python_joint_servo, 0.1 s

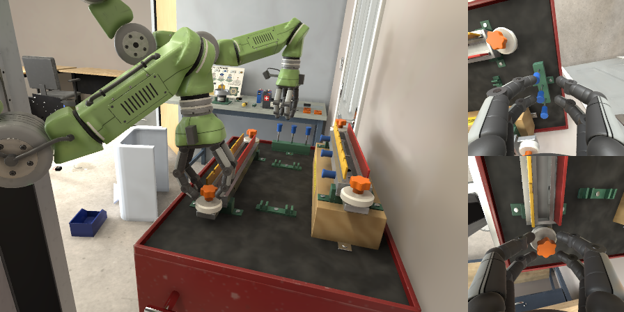R joints -31 -22 50 96 97 161 144, 402 -56 1037, 17 -10 -98, 97 -16 19, 33, tips 18 -24 147, 18 24 146, -18 26 147, -18 -24 146. L joints 23 32 44 31 129 137 -9, 599 420 1088, 0 -1 -100, 40 92 -1, 30, tips 19 23 146, 18 -23 146, -18 -23 146, -18 23 147. Torso joints 847. Base. Camera 464 -571 1315, -3 93 -37, 100 5 5
right.servo_j([-0.542, -0.387, 0.873, 1.668, 1.701, 2.803, 2.515])
right.gripper.move(0.033)
right.move_thumb(0.018, -0.024, 0.147)
right.move_index(0.018, 0.024, 0.146)
right.move_middle(-0.018, 0.026, 0.147)
right.move_ring(-0.018, -0.024, 0.146)
left.servo_j([0.407, 0.554, 0.771, 0.549, 2.243, 2.392, -0.151])
left.gripper.move(0.030)
left.move_thumb(0.019, 0.023, 0.146)
left.move_index(0.018, -0.023, 0.146)
left.move_middle(-0.018, -0.023, 0.146)
left.move_ring(-0.018, 0.023, 0.147)
torso.move(0.847)
base.move(0.000, 0.000, 0.000)

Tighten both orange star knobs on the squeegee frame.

right.servo_j([-0.541, -0.392, 0.883, 1.664, 1.696, 2.808, 2.508])
right.gripper.move(0.032)
right.move_thumb(0.019, -0.024, 0.147)
right.move_index(0.018, 0.024, 0.147)
right.move_middle(-0.018, 0.024, 0.147)
left.servo_j([0.407, 0.557, 0.766, 0.549, 2.244, 2.392, -0.142])
left.gripper.move(0.029)
